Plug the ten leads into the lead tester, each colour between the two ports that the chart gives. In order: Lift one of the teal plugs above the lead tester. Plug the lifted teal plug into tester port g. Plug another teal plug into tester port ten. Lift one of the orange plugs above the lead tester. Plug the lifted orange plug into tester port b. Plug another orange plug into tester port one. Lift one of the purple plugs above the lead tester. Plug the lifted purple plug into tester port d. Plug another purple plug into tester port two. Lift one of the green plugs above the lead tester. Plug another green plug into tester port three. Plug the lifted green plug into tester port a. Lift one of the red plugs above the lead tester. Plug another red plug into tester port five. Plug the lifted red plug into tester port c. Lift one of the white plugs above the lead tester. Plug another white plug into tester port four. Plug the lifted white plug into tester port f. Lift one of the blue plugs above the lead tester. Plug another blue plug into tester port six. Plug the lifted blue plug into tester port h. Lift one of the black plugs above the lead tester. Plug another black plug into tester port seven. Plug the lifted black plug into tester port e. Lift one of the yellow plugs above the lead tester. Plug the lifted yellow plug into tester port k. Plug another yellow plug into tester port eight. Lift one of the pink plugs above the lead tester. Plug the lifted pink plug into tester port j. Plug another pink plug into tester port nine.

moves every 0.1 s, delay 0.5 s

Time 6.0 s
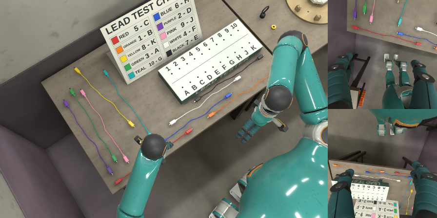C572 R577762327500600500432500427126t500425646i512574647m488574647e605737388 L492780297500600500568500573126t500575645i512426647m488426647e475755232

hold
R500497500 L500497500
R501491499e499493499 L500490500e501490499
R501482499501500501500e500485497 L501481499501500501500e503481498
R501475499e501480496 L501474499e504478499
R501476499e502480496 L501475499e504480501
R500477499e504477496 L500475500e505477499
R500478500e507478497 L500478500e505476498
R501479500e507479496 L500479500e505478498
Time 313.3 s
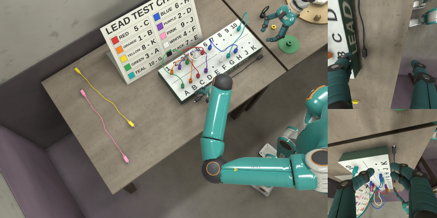C572 R610806441454586476547500412035t500473645i512526647m488525646e710739457 L546818362493600501559505419126t500575645i512426647m488426647e542768288

L502516504
L501512501
L501509500
hold
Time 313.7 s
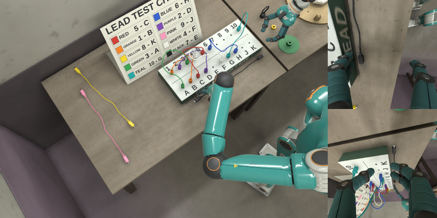C572 R610806441454586476547500412035t500473645i512526647m488525646e710739457 L550823365496600497559500419126t500575645i512426647m488426647e544771292

L500502500
hold
hold
Lt500495500i500504500m500504500
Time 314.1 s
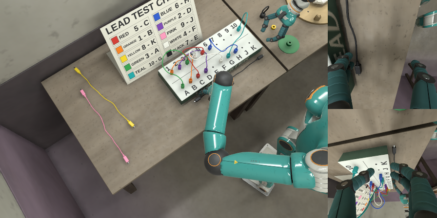C572 R610806441454586476547500412035t500473645i512526647m488525646e710739457 L551829366497600495559498419126t500575645i512426647m488426647e545774295

Lt500496501i500503501m500503501
L500499500t500491503i500507502m500507502
Lt500499500i500501500m500501500
Lt500493502i500505502m500506502
Lt500502499i500499499m500499499
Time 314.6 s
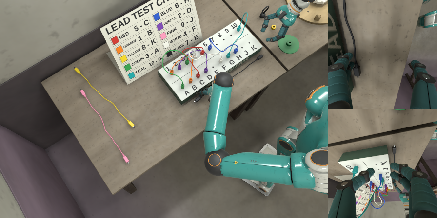C572 R610806441454586476547500412035t500473645i512526647m488525646e710739457 L551831366497600495559498419126t500575645i512426647m488426646e546775295

Lt500498500i500502500m500502500
Lt500492501i500506501m500506501
Lt500490502i500508502m500508502
Lt500501499i500499499m500500499
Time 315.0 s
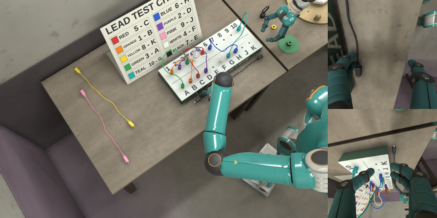C572 R610806441454586476547500412035t500473645i512526647m488525646e710739457 L551831366497600495559498419120t500568647i512432648m488432648e546775295

Lt500502497i500499498m500499498
Lm500499498
Li500501499m500502499
Lt500497500i500501500m500502500
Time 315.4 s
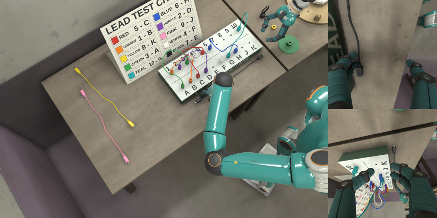C572 R610806441454586476547500412035t500473645i512526647m488525646e710739457 L551831366497600495559498419111t500563648i512435648m488435648e545775295

Lt500491502i500506501m500506501
Lt500496500i500504499m500504499
Li500503499m500504499
Lt500501499i500502499m500503499
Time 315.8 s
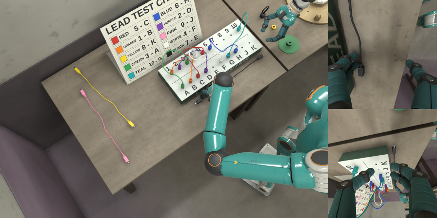C572 R610806441454586476547500412035t500473645i512526647m488525646e710739457 L551831366497600495559498419109t500563645i512436647m488437647e545775295

Lt500499500i500504500m500503500
Lt500499500i500501500m500501500
Lt500495501i500506501m500507501
Lt500499500i500502500m500501500
Lt500497500i500504500m500504500
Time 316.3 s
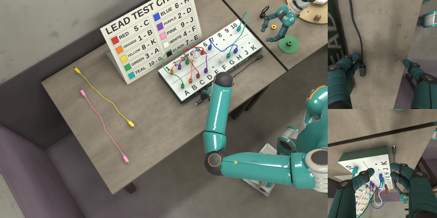C572 R610806441454586476547500412035t500473645i512526647m488525646e710739457 L551831366497600495559498419099t500558646i512441647m488442647e546775295

Lt500492500i500507500m500507500
Lt500485500i500512500m500513500
Lt500500499i500502500m500503500
Lt500501500i500500499
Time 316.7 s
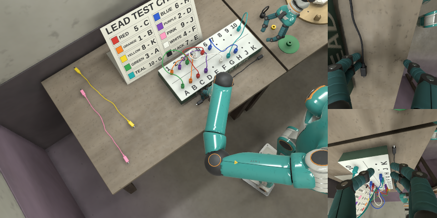C572 R610806441454586476547500412035t500473645i512526647m488525646e710739457 L551831366497600495559498419095t500557646i512444647m488445646e546775295

Li500498500
Lt500499500i500504500m500505500
Lt500495500i500505500m500505500
Li500505500m500505500
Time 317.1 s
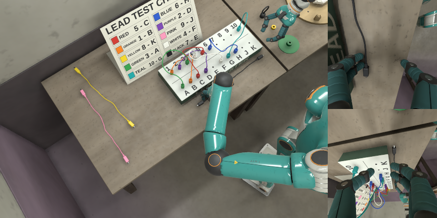C572 R610806441454586476547500412035t500473645i512526647m488525646e710739457 L551831366497600495559498419084t500551646i512450647m488451647e546775295

Lt500496500i500504500m500503500
hold
Lt500498500
hold
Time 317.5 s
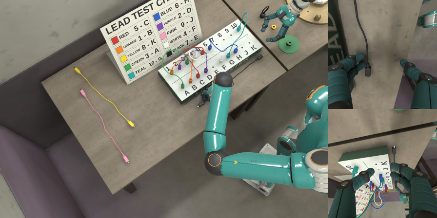C572 R610806441454586476547500412035t500473645i512526647m488525646e710739457 L551831366497600495559498419079t500549646i512453647m488453647e546775295

Lt500494500i500505500m500505500
Lt500498500i500502500m500502500
Lt500493499i500506499m500506499
Lt500495500i500505500m500505500
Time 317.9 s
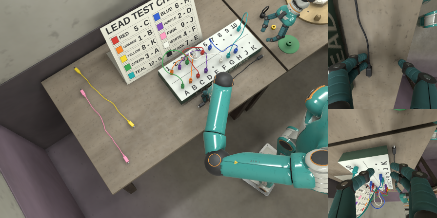C572 R610806441454586476547500412035t500473645i512526647m488525646e710739457 L551831366497600495559498419070t500545646i512458647m488458647e546775295

Lt500495500
Lt500494499i500505500m500505500
Lt500499500i500501500m500501500
Lt500496500i500504500m500504500
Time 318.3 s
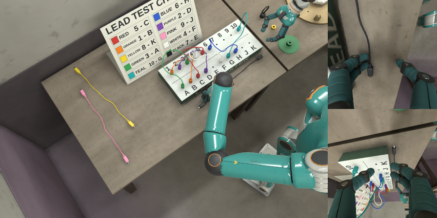C572 R610806441454586476547500412035t500473645i512526647m488525646e710739457 L551831366497600495559498419063t500541646i512461647m488461647e546775295

Lt500496500i500505500m500505500
hold
Li500502500m500502500
Lt500492499i500505499m500505499
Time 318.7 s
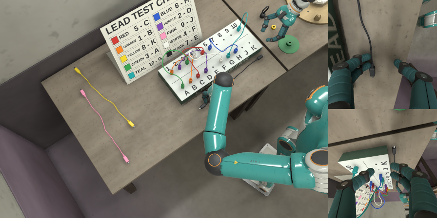C572 R610806441454586476547500412035t500473645i512526647m488525646e710739457 L551831366497600495559498419050t500534645i512467646m488466646e546775295

Lt500488497i500509498m500509498
Lt500499500i500502500m500502500
Lt500505501i500497501m500498501
hold
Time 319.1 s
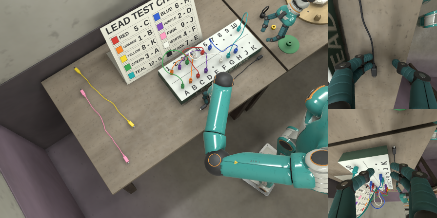C572 R610806441454586476547500412035t500473645i512526647m488525646e710739457 L551831366497600495559498419043t500530645i512471646m488471646e546775295

hold
hold
L496499503501499501500t500499500i500501500m500501500
L492499505503498502500t500496500i500504500m500503500
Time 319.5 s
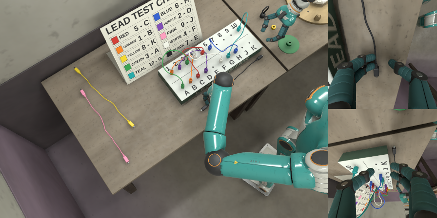C572 R610806441454586476547500412035t500473645i512526647m488525646e710739457 L551831366497600495559498419031t500524644i512476646m488475646e546775295

L488499503504497502500i500503499m500503499
L485501499503497502500t500498500i500503500m500503500
L486501496502498502500t500496500i500504500m500505500
L489501493502499502500t500496500
L493502494501499501500i500504500m500504500
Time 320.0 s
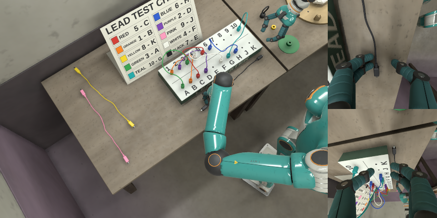C572 R610806441454586476547500412035t500473645i512526647m488525646e710739457 L551831367496600496559498419039t500529645i512472647m488473647e545774295

L497504497t500497499m500503499
L499504500t500499500m500501500
L499504500t500496499i500503499m500503499
Lt500491497i500506498m500507498
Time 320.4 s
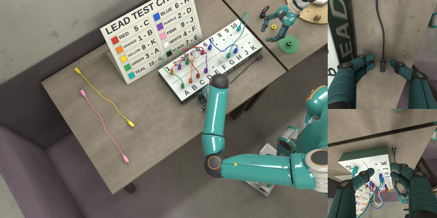C572 R610806441454586476547500412035t500473645i512526647m488525646e710739457 L545831367494600500562504422031t500525645i512476646m488476646e545774292

Lt500487496i500509497m500509497
Lt500491497i500507498m500507498
Lt500491497i500508498m500508498
hold
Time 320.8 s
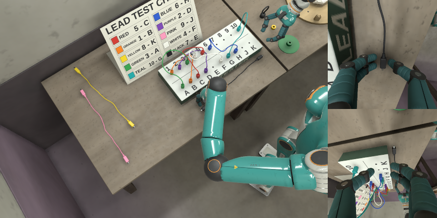C572 R610806441454586476547500412035t500473645i512526647m488525646e710739457 L543831365493600501563505422024t500521645i512480646m488480646e545774290

Lt500491497i500508498m500508498
hold
Lt500490497i500509498
Lm500509497
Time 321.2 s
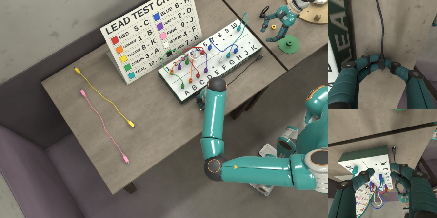C572 R610806441454586476547500412035t500473645i512526647m488525646e710739457 L543832365493600501563505422010t500513642i512486644m488486644e545774290

L501499500
L502495500501500499500
L503486501502500497500t500489495i500510496m500510496
L503476503503500495500
L504468506505501493500
L507465509507501490500
L510464511509501487500
L512464512510500485500
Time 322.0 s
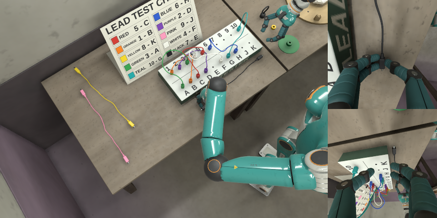C572 R610806441454586476547500412035t500473645i512526647m488525646e710739457 L543832365493600501563505422009t500513643i512486646m488487645e545774290

L515465513510500485500e498494498
L519466516511501485500
L523466518511501485500
L527468520510501485500
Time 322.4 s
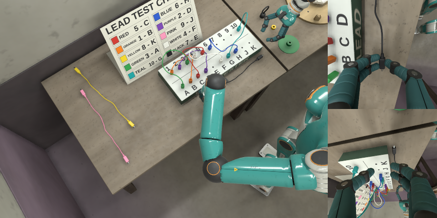C572 R610806441454586476547500412035t500473645i512526647m488525646e710739457 L545820367501600507563505422009t500513643i512486646m488487645e543770289

L530469522510500486500
L532470522510500485500
L533470521511501485500
L533471521511501485500
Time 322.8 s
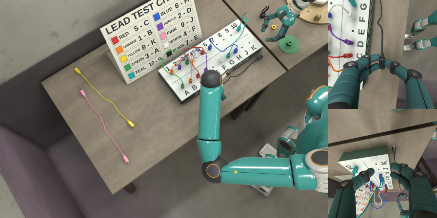C572 R610806441454586476547500412035t500473645i512526647m488525646e710738457 L551805373522595522563503423009t500513643i512486646m488487645e542768288

L533472522511501485500
L533473523511501485500
L533473524511500485500
L532473524510500485500
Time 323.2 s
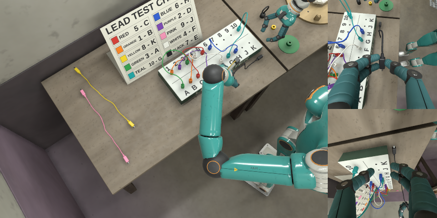C572 R610806441454586476547500412035t500473645i512526647m488525646e710739457 L566789384544581538563502422009t500513643i512486646m488487645e544770293

L530472522510500486500
L528470520510500487500
L524466517510500488500
L516461513508499489500
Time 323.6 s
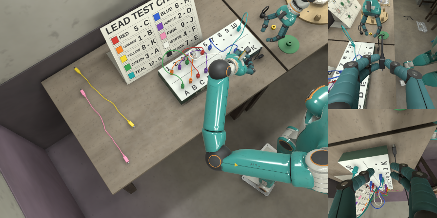C572 R610806441454586476547500412035t500473645i512526647m488525646e710739457 L580776394560563549562501422009t500513643i512486646m488487645e547775300

L507462507507498491500
L497469500506498493500
R500500498 L488477495505498494500
R500500496500501500500 L480486492504499495500
